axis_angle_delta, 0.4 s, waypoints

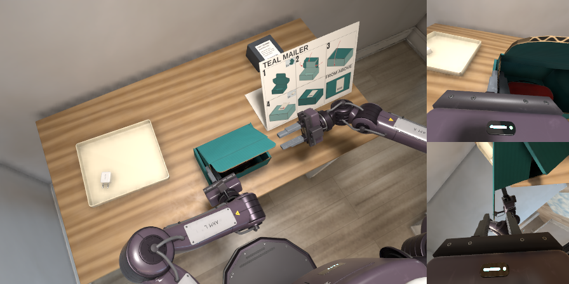R 495 -143 220, 4 99 -14, -62 -9 -78, 36. L 536 95 131, 91 2 -41, 4 -100 5, 2. Base. Camera 296 206 1025, 34 -17 -93, -45 -90 0

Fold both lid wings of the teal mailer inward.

right position: 0.0 3.4 0.8; rotation: 0.78 0.60 0.16 10.3
left position: 0.1 0.0 0.0; rotation: -0.29 -0.93 0.21 0.5; gripper: 0.4
base: 0.0 0.0 0.0
